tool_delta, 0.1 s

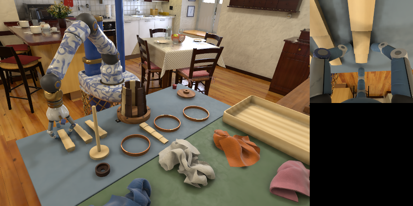R -409 581 734, -3 100 4, -99 -2 -13, 65, tips 0 -32 147, 28 16 147, -50 29 147. Base. Camera 598, 2 49 87, 100 -4 0

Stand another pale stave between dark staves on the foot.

R500500500500500500490t500508500i493496500m500500500 B500500500
